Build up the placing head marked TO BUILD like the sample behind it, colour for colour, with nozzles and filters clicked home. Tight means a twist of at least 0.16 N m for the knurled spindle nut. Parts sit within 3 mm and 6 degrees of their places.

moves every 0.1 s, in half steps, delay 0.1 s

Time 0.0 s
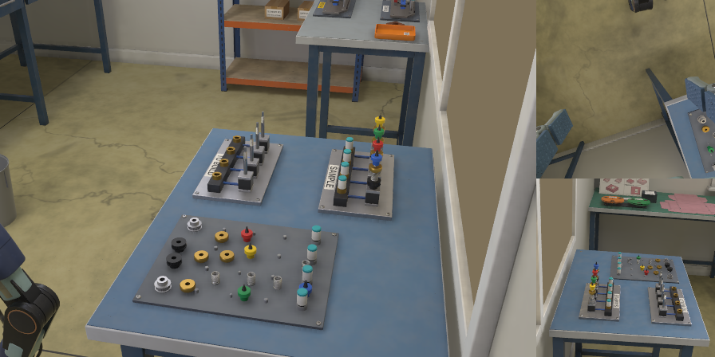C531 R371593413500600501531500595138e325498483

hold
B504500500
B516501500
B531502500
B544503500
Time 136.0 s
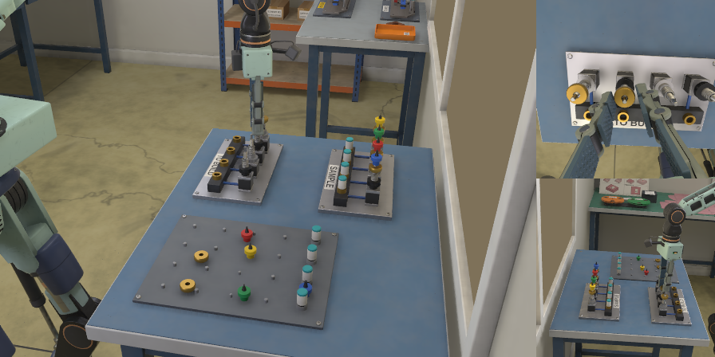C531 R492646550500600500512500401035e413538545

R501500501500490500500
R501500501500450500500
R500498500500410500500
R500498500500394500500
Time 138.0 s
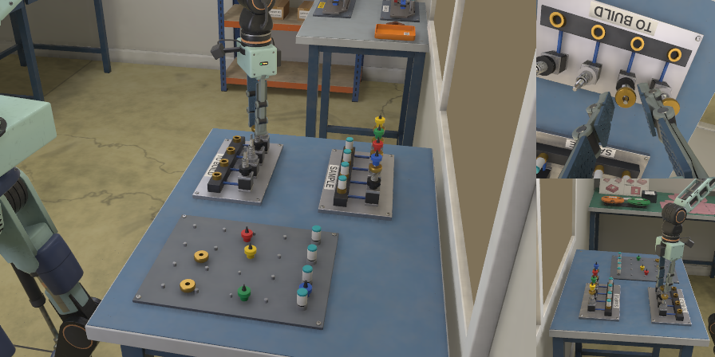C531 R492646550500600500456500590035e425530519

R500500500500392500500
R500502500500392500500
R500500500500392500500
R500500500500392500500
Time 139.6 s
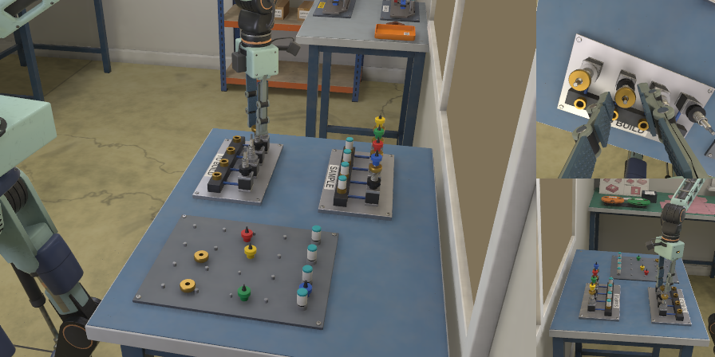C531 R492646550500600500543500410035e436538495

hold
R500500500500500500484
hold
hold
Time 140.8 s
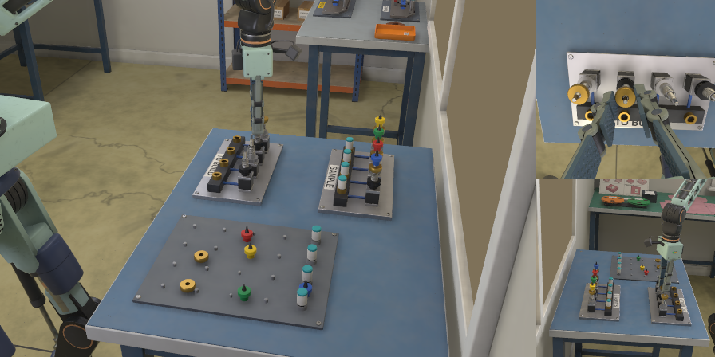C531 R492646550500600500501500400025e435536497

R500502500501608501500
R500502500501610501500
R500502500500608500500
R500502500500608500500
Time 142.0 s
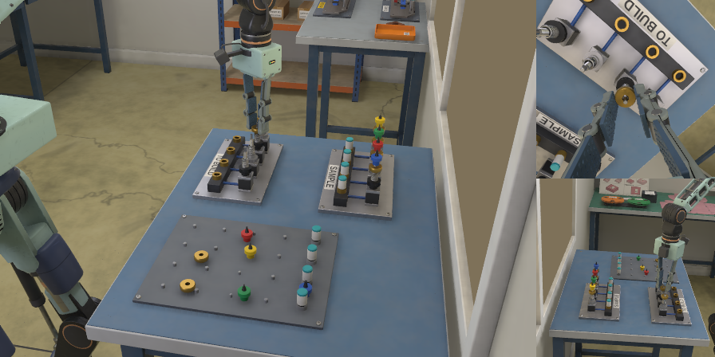C531 R493646550500600500438500579025e426530517

R499502499501608501500
R499502499501608501500
R499502499501608501500
R497502500500610500500
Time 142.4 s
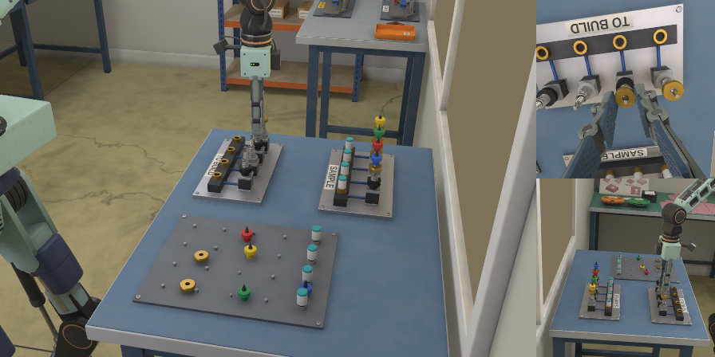C531 R493646550500600500516500599025e423530523

R497502500500610500500
R497502500500608500500
R497502500501608499500
R497502500501608499500
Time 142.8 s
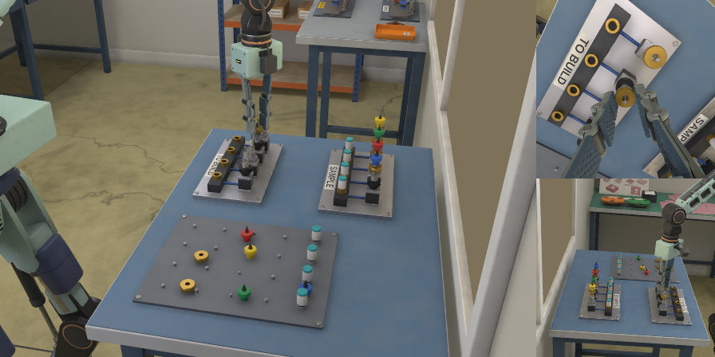C531 R493646550500600500584500554025e420531529

R497502500500608500500
R499502499500608500500
R499502499500608500500
R500502500500608500500
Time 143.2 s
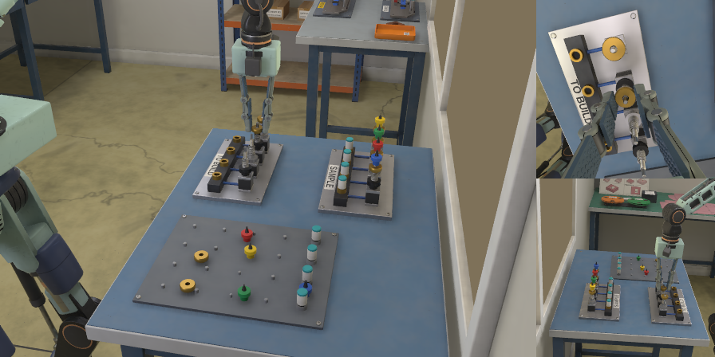C531 R492646550500600500599500485025e417533535

R500502500500610500500
R500502500500610500500e483518534
R500502500500608500500
R500502500500598500500
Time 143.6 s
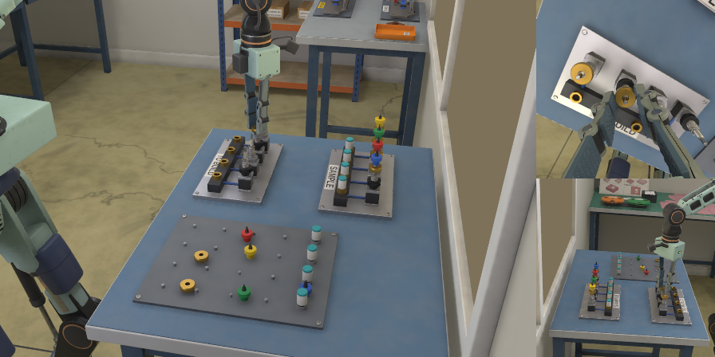C531 R492646550500600500547500412025e415536542

R500502500500558500500
R499502499500520500500
hold
hold
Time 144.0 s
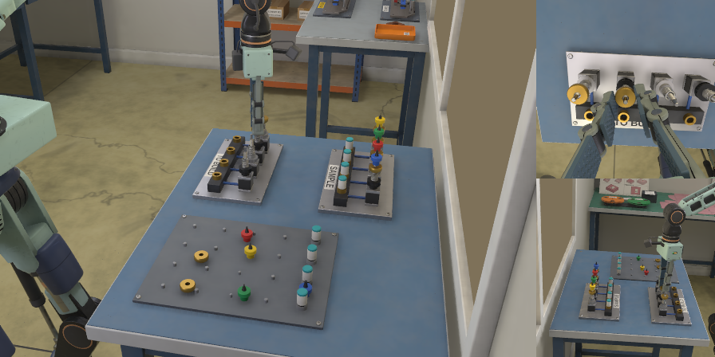C531 R492646550500600500512500401025e413538546

R500502500500498500510
hold
R500500500
hold
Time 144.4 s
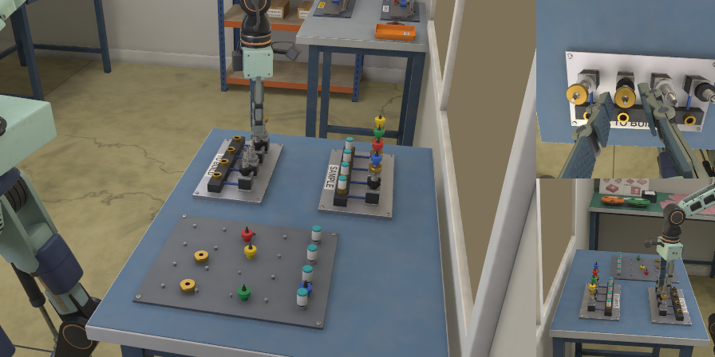C531 R492646550500600500513500401035e413538546

R500498500500490500500
R500500500500450500500
R500500500500410500500
R501500499500394500500
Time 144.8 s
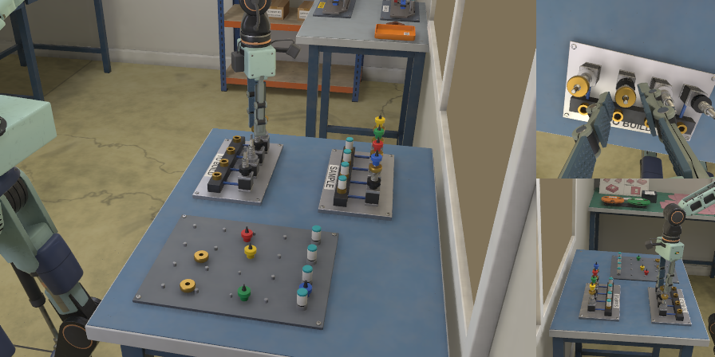C531 R492646550500600500538500408035e414537544

R503500500500392500500
R500500500500392500500
R500498500500392500500
R500498500500392500500
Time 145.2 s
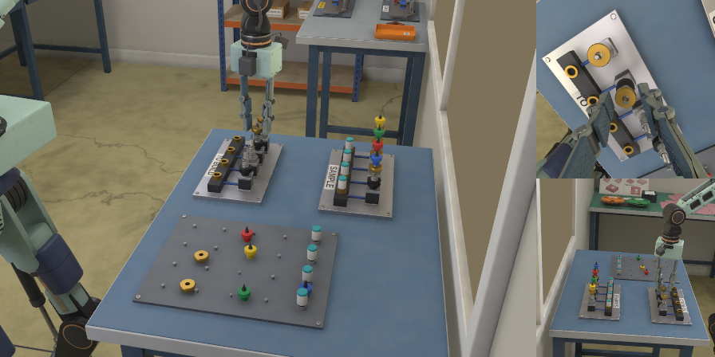C531 R492646550500600500594500465035e416534538

R500500500500390500500
R500500500500392500500
R500500500500392500500
R500500500500392500500e511496477
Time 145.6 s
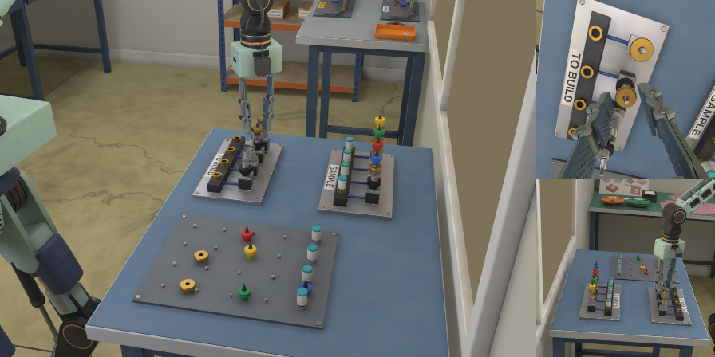C531 R492646550500600500593500536035e419531531

R500500500500392500500
R499500501500390500500
R500500500500392500500
R500500500500392500500
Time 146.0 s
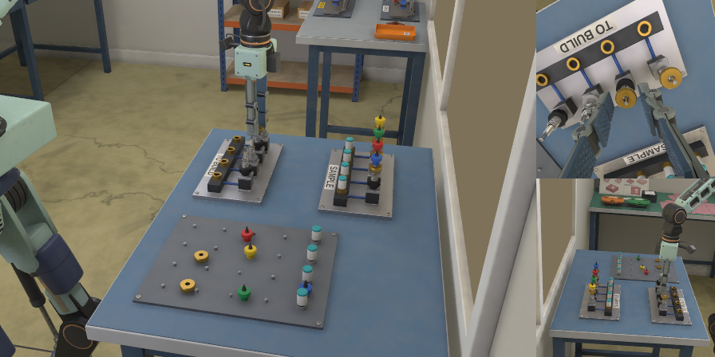C531 R492646550500600500526500596035e422530525

R500500500500392500500
R500500500499392499500
R500500500499392499500
R500500500499392501500
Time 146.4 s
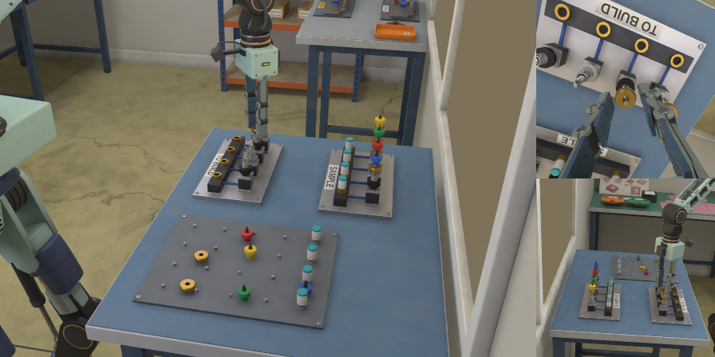C531 R492646550501600500447500585035e425530519

R501500499499392501500
R500502500500390500500
R499502501500392500500
R500500500500392500500
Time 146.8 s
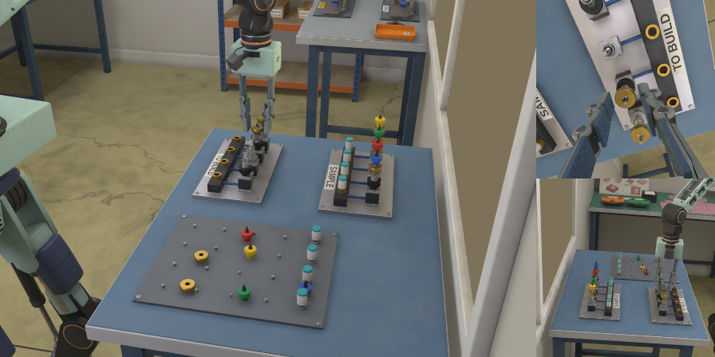C531 R492646550500600500402500518035e428531512

R501500499500392500500
R499500499500392500500
R500500500500392500500
R500500500500392500500
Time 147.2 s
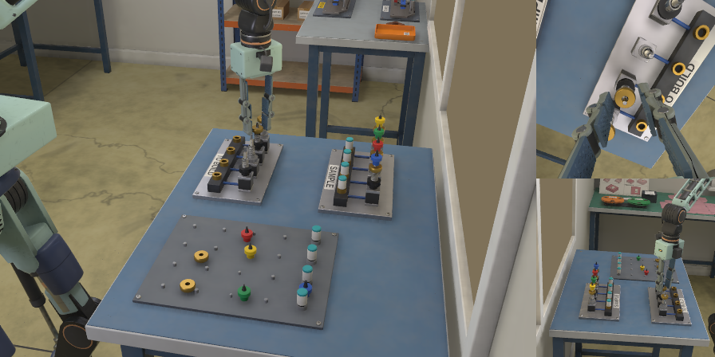C531 R492646550500600500420500440035e431532506

R500500500500392500500
R500500500500392500500
R500500500500390500500
R500500500500392500500
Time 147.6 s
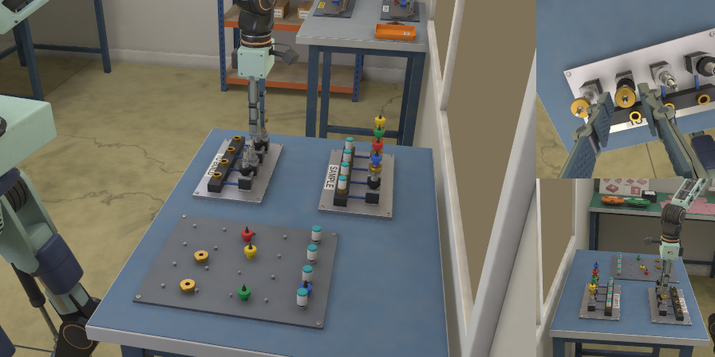C531 R492646550500600500480500402035e434535499

R500502500500402500500
R500500500501442499500
hold
R500500500500498500500
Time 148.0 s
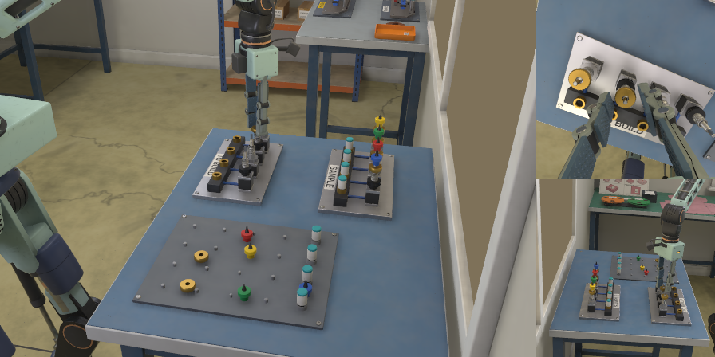C531 R492646550500600500546500411036e436538494

hold
hold
R500500500500500500484
hold
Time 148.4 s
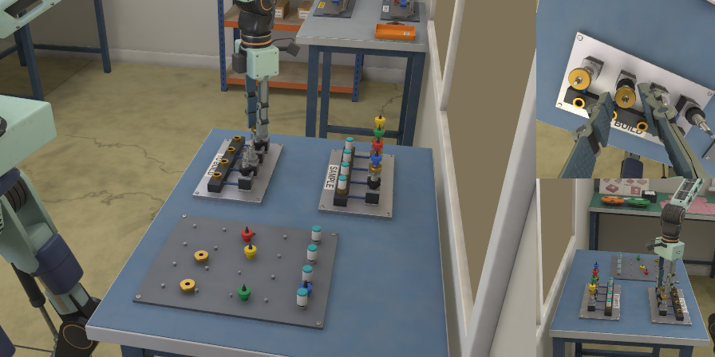C531 R492646550500600500546500411036e437538494

hold
hold
hold
hold
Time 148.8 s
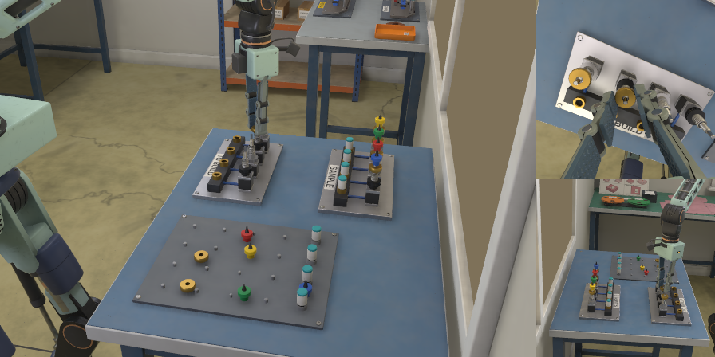C531 R492646550500600500546500411026e437538494

R500500500500512500500
R500500500500552500492
R500500500500590500500
R500500500500606500500
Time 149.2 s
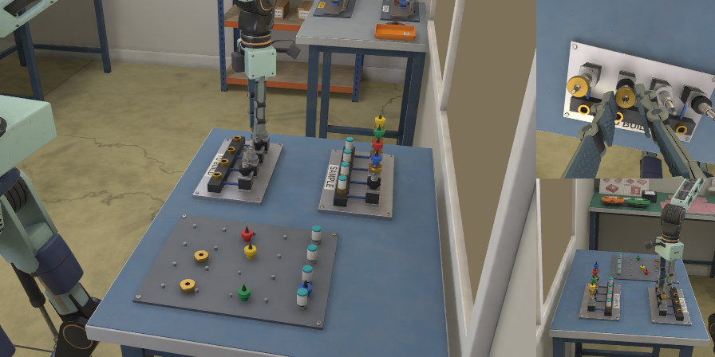C531 R492646550500600500521500402025e436537496

R500500500500608500500e483480534
R500500500500608500500
R500500500500608500500
R500500500500608500500
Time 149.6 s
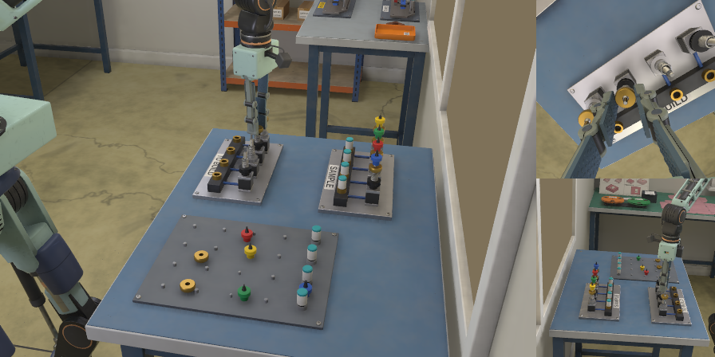C531 R492646550500600500442500418025e433533503

R500500500500608500500
R499500499500608500500
R499500499500610500500
R499500499500610500500
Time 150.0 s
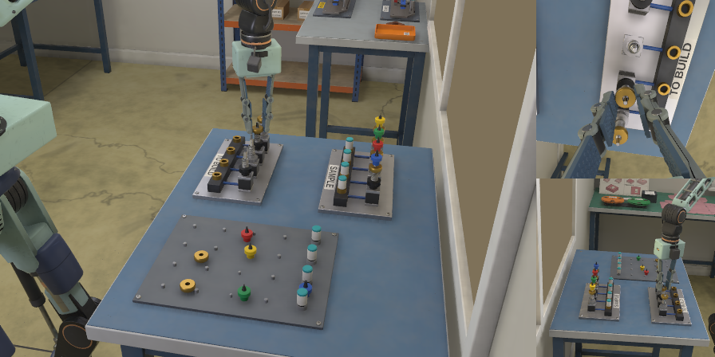C531 R492646550500600500403500477025e430531509

R499500499500606500500
R499500499500608500500
R499500499500610500500
R499500499500608500500
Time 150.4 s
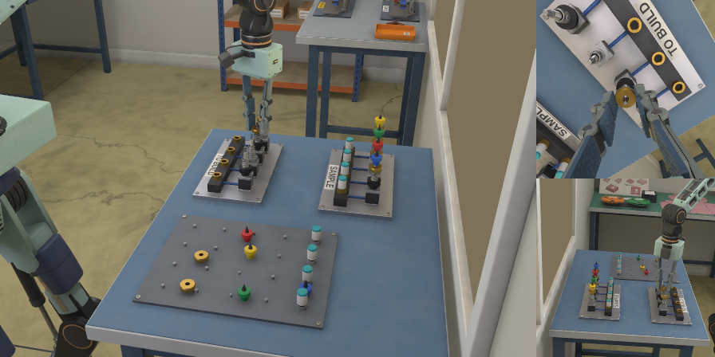C531 R492646550500600500424500564025e427530515

R499500499500608500500
R499500499500608500500
R499500499500608500500
R499500499500610500500
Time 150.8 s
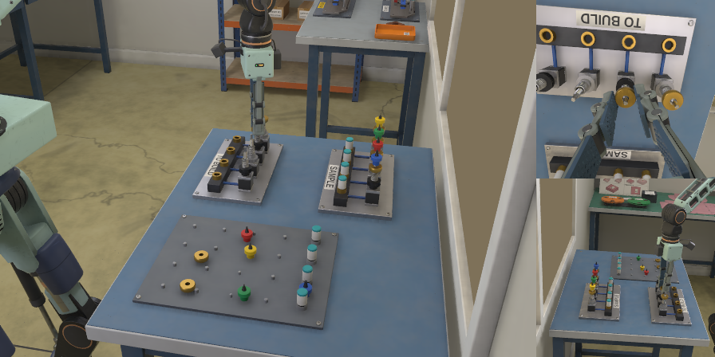C531 R493646550500600500495500600025e424530521

R499500499500610500500
R499500499501608499500
R499500499501608499500
R499500499500608500500e485508533
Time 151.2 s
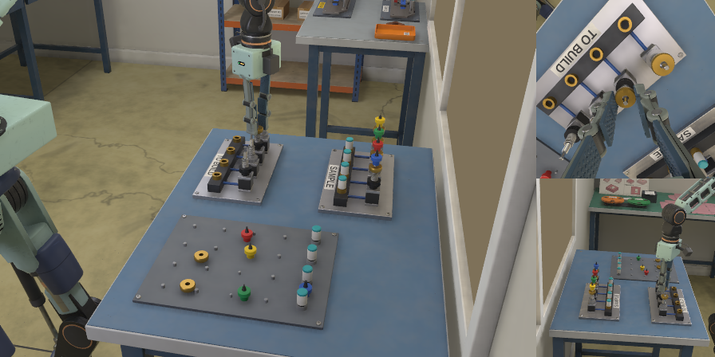C531 R492646550500600500571500570025e421531528

R499500499500608500500
R499500499500608500500
R499500499500608500500
R499500499500608500500
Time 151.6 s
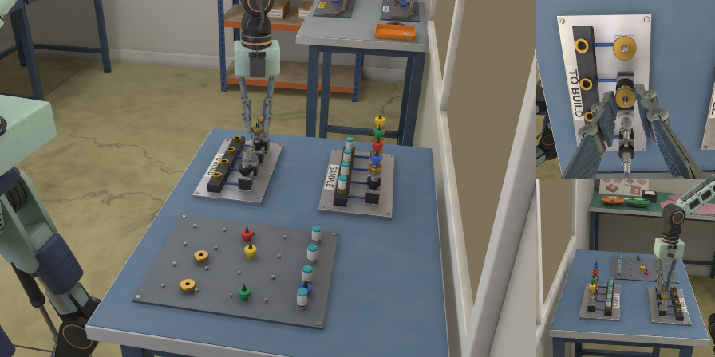C531 R492646550500600500600500496025e418533534

R499500499500610500500
R499500499500608500500
R499500499500608500500
R499500499500608500500
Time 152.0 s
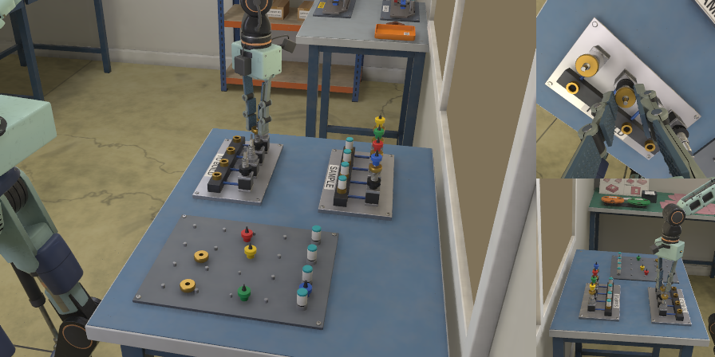C531 R492646550500600500564500423025e416535540

R499500499500598500500e486520531
R499500499500558500500
hold
R499500499500502500500
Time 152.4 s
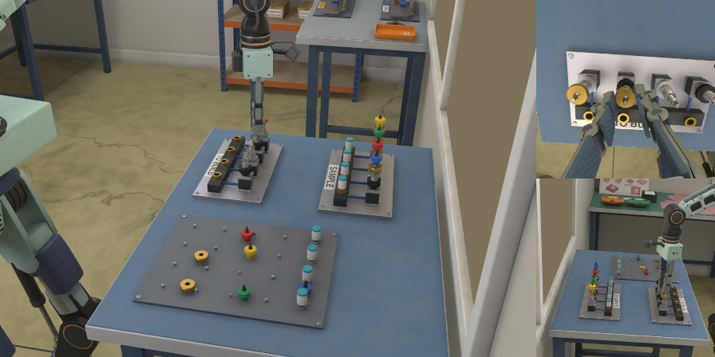C531 R492646550500600500514500401025e413538546

hold
R499500499499500501510
hold
R500500500500498500500
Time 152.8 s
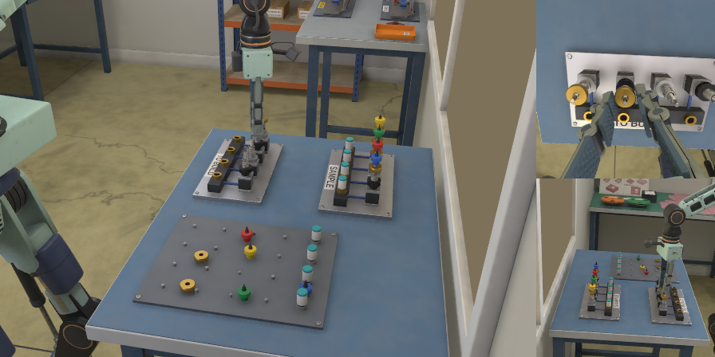C531 R492647550500600500512500401031e413539546

hold
R501500501500488500500
R500500500500450500500
R500500500500410500500
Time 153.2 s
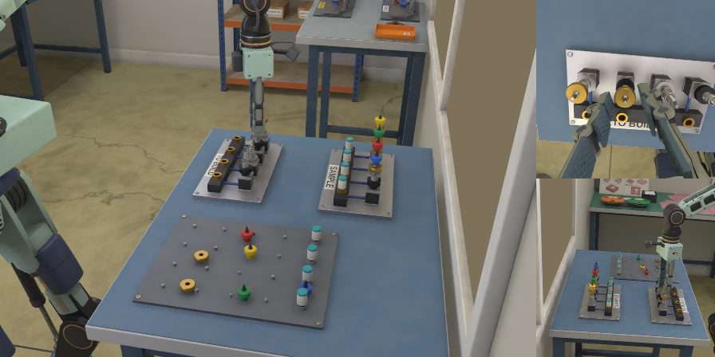C531 R492647550500600500521500402035e413539546

R500500500500394500500
R501500501500392500500
R500500500500392500500
R500498500500392500500
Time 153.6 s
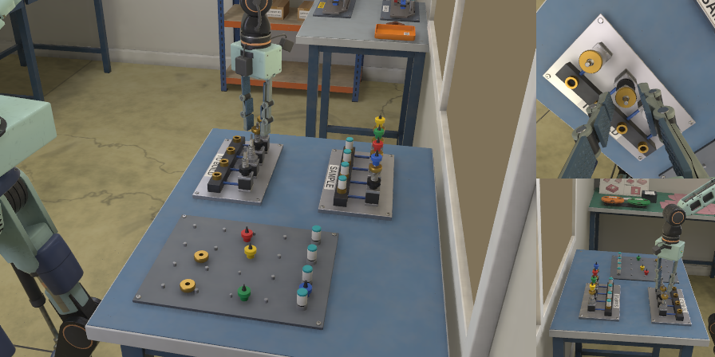C531 R492647550500600500579500438035e416535540

R500498500500392500500
R500500500500392500500
R500500500500390500500
R500500500500392500500
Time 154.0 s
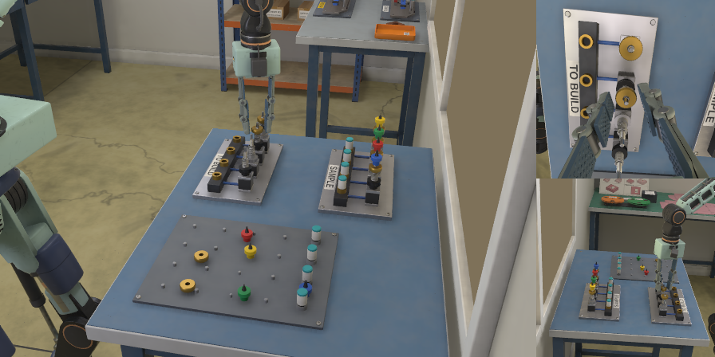C531 R492646550500600500597500526035e418532533

R500500500500392500500
R500500500500392500500
R500500500500390500500
R500500500500392500500
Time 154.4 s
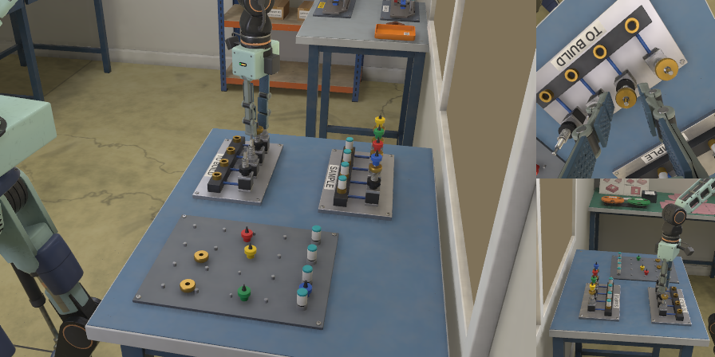C531 R492646550500600500555500584035e421531526

R500500500499392499500
R500500500499390499500
R500500500499390501500e511502477
R501500499499392501500
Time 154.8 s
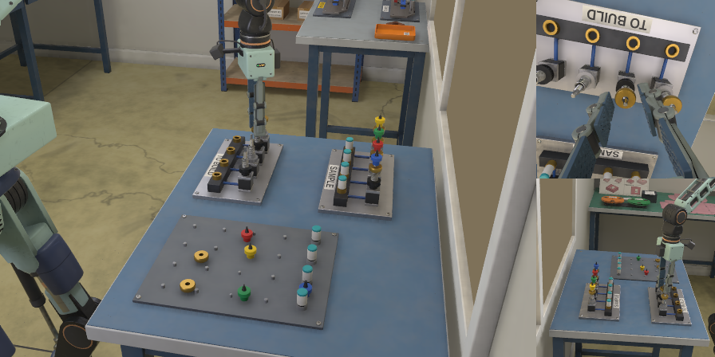C531 R492646550500600500465500594035e424530520

R500500500500392500500
R500500500500394500500
R500500500500392500500
R500502500500390500500
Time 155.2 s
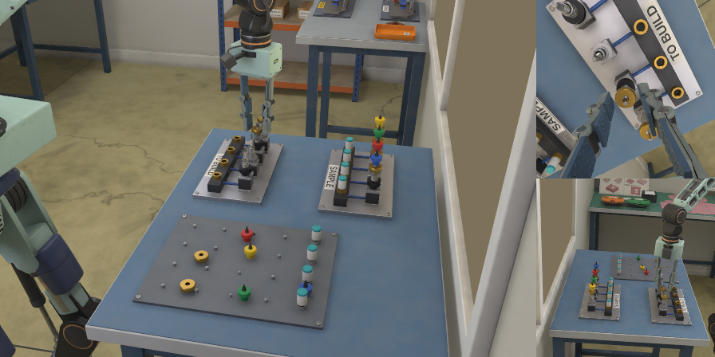C531 R492646550500600500407500538035e427530514

R500500500500392500500
R500500500500392500500
R500500500500392500500
R499500499500392500500
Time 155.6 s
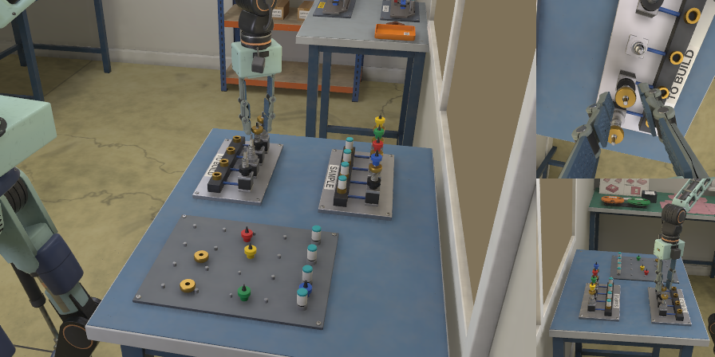C531 R492646550500600500410500457035e430532507

R500500500499392499500
R500500500499392499500
R499500501500392500500
R500502500500392500500
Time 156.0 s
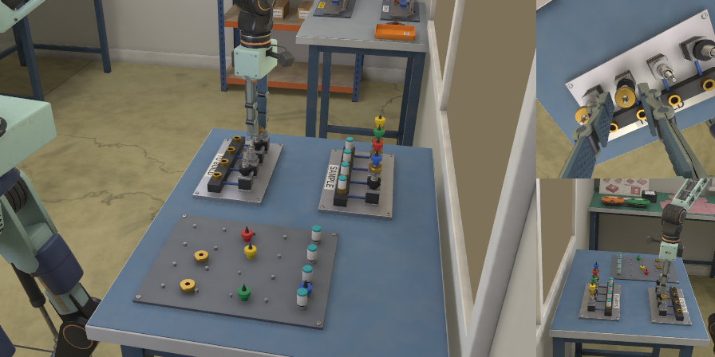C531 R492646550500600500461500408035e433534501

R500500500500392500500
R500500500500404500500
R500500500500442500500
R500500500500480500500
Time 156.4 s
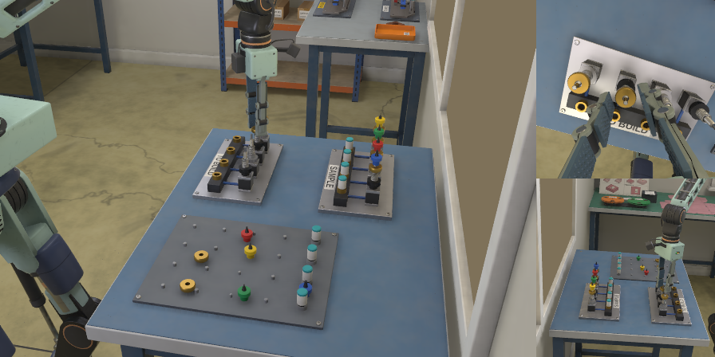C531 R492646550500600500538500407035e436538495

hold
hold
R500500500500502500481
hold
hold
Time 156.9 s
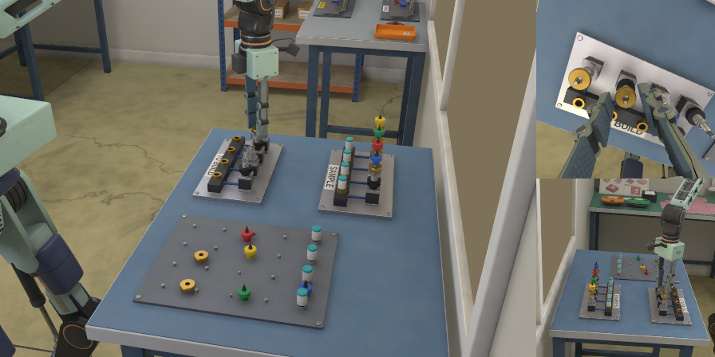C531 R492646550500600500546500411035e436538495

hold
hold
hold
R500500500500510500500
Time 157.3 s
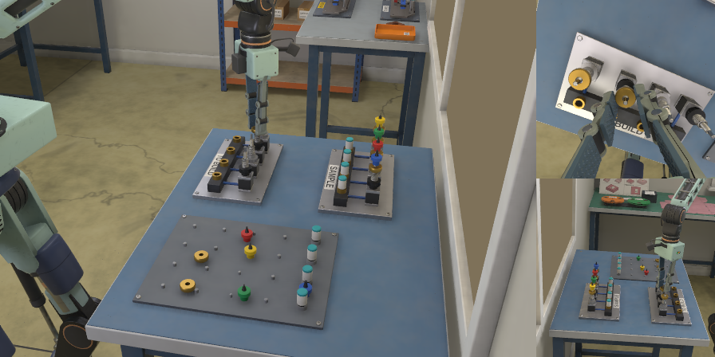C531 R492646550500600500546500411025e436538495

R500500500500550500500
R500500500500590500500
R500500500500606500500
R500500500501608501500
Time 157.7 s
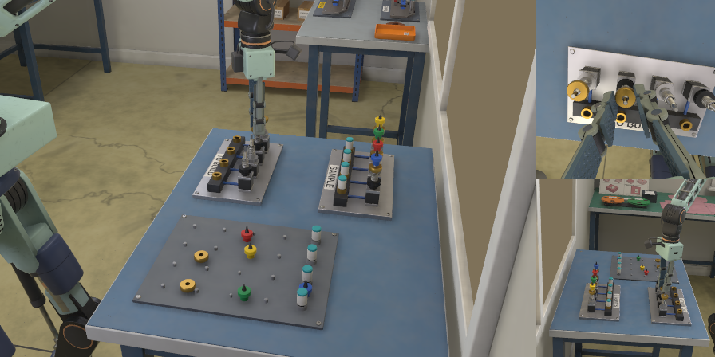C531 R492646550500600500511500401025e435536497

R500500500501608501500
R500500500500610500500
R500500500500610500500
R500500500500608500500
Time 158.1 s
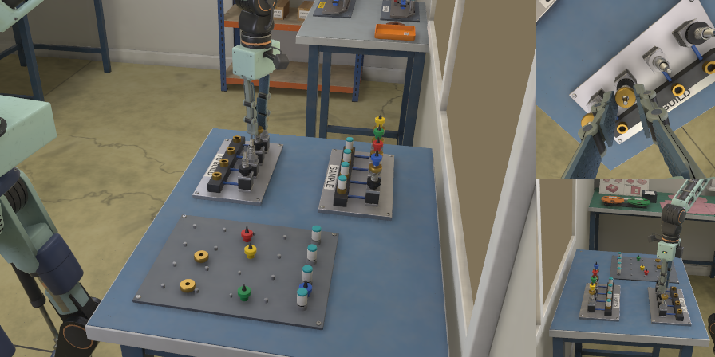C531 R492646550500600500434500424025e432534503

R499500499500608500500
R499500499500608500500
R499500499500608500500e483492537
R499502499500610500500
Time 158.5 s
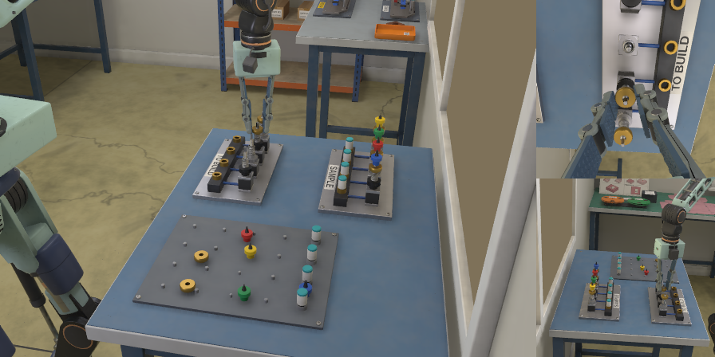C531 R492646550500600500400500497025e429531509

R499502499500608500500
R499502499500608500500
R499502499500610500500
R499502499501610501500
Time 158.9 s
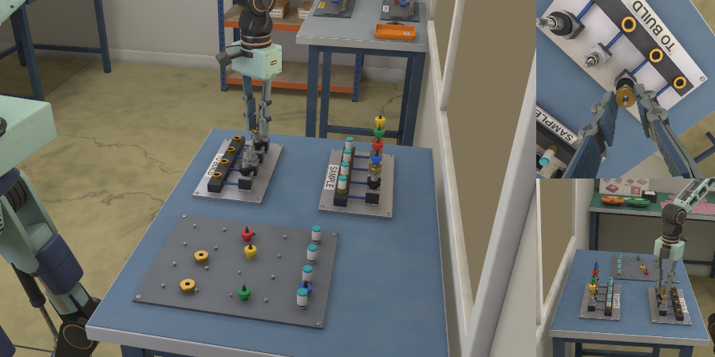C531 R492646550500600500430500572025e426530517

R499502499501608501500
R499502499501608501500
R499500499501610501500
R499502499500608500500
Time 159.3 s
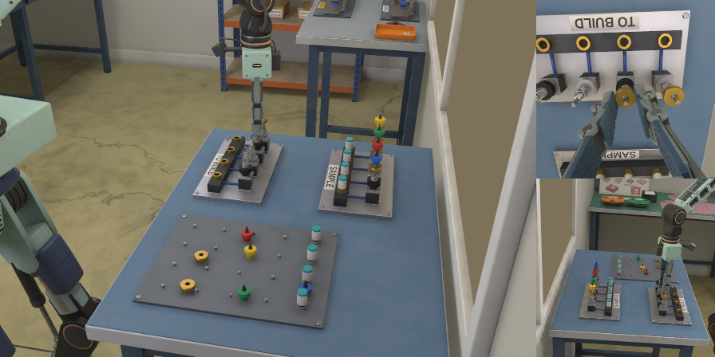C531 R492647550500600500496500600025e423530523

R499502499500608500500
R499502499500608500500
R499502499500608500500
R499502499500608500500
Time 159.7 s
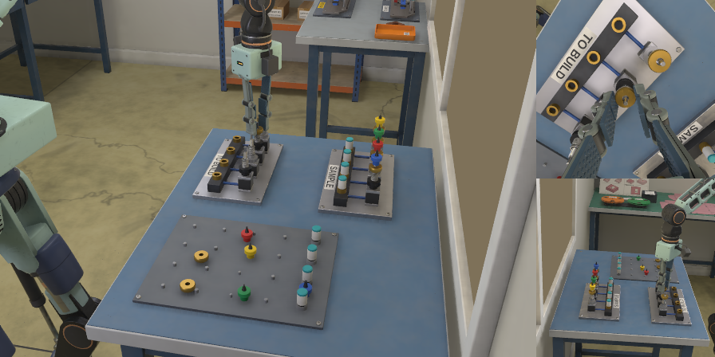C531 R492647550500600500571500570025e420532529

R499502499500608500500
R499502499500608500500
R499502499500610500500
R499502499500612500500
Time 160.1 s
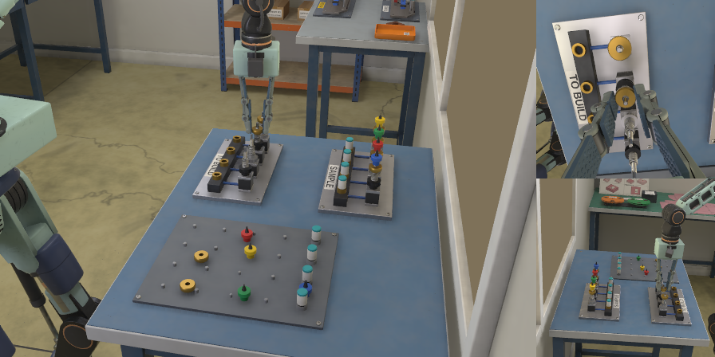C531 R492647550500600500599500487026e418533535

R499502501500612500500e483516537
R500500503500610500500
R501500501500612500500
R500500500499600499500
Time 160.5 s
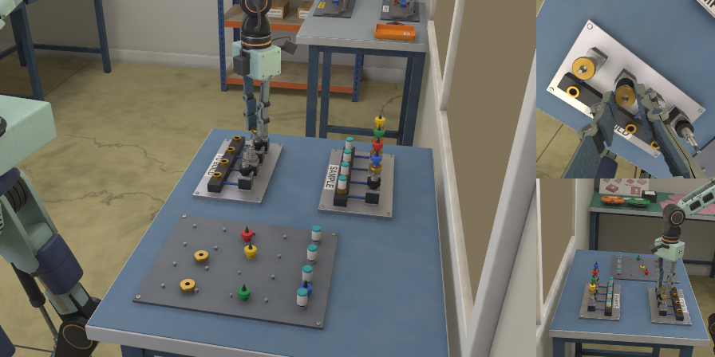C531 R492647550499600500557501418026e415536542

R500500500499562499500
hold
hold
R501500499500500500512
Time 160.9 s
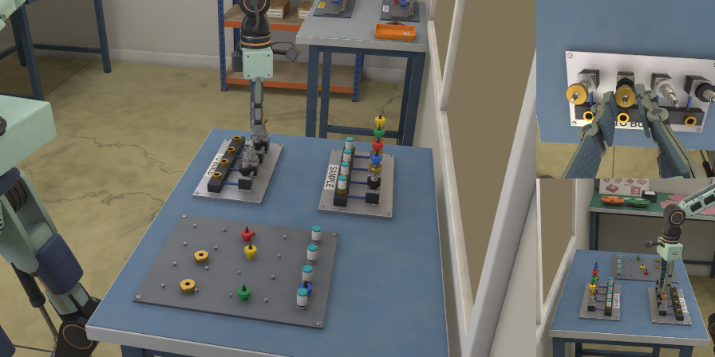C531 R492647550500600500513500401025e413539546

hold
hold
hold
hold
